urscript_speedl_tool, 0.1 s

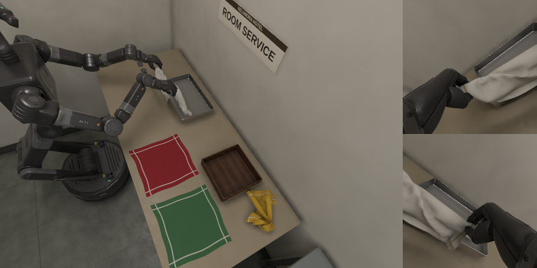R -122 936 944, 20 97 10, 87 -22 44, 0, tips 16 45 121, 21 60 125, 4 59 124, -13 54 122, -27 56 109. L -226 934 1150, 21 97 10, -87 23 -43, 0, tips 15 -49 121, 20 -60 126, 3 -57 124, -13 -52 122, -28 -54 110. Base. Camera 1875, 7 82 56, 100 -8 0

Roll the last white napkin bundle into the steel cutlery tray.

speedl(in_tool([0.001, 0.025, 0.004, 0.00, 0.00, 0.00]), a=5) # right
rq_move(255) # right
set_thumb([0.000, 0.000, 0.000]) # right
set_index([0.000, 0.000, 0.000]) # right
set_middle([0.000, 0.000, 0.000]) # right
set_ring([0.000, 0.000, 0.000]) # right
set_little([0.000, 0.000, 0.000]) # right
speedl(in_tool([-0.001, -0.027, 0.006, 0.03, -0.01, 0.00]), a=5) # left
rq_move(255) # left
set_thumb([0.000, 0.000, 0.000]) # left
set_index([0.000, 0.000, 0.000]) # left
set_middle([0.000, 0.000, 0.000]) # left
set_ring([0.000, 0.000, 0.000]) # left
set_little([0.000, 0.000, 0.000]) # left
set_base([0.000, 0.000, 0.00])
